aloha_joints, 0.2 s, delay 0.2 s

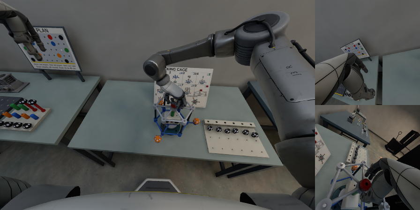R joints 99 29 -102 83 -72 102 3, 525 -75 1029, 0 -1 -100, -42 -91 1, 49, tips 13 18 134, 26 83 135, 7 83 135, -11 43 71. L joints 88 104 -59 135 85 -91 81, 503 418 1312, 0 0 -100, -87 -49 0, 35, tips 13 -16 134, 16 -87 136, 7 -47 80, -11 -43 71. Torso joints 790. Base. Camera 133 5 1484, 64 2 -77, 3 -100 0
[1.543, 1.808, -1.038, 2.348, 1.477, -1.596, 1.418, 0.34, 0.013, -0.016, 0.134, 0.016, -0.087, 0.136, 0.007, -0.047, 0.080, -0.011, -0.043, 0.071, 1.721, 0.509, -1.782, 1.454, -1.263, 1.784, 0.044, 0.47, 0.013, 0.018, 0.134, 0.026, 0.083, 0.135, 0.007, 0.083, 0.135, -0.011, 0.043, 0.071, 0.790, 0.000, 0.000, 0.000]

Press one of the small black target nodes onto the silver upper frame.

[1.540, 1.811, -1.040, 2.352, 1.474, -1.592, 1.420, 0.34, 0.013, -0.015, 0.134, 0.016, -0.087, 0.136, 0.007, -0.047, 0.080, -0.011, -0.044, 0.071, 1.793, 0.535, -1.833, 1.487, -1.209, 1.761, 0.014, 0.38, 0.014, 0.029, 0.133, 0.025, 0.080, 0.135, 0.007, 0.079, 0.135, -0.011, 0.043, 0.070, 0.792, 0.000, 0.000, 0.000]
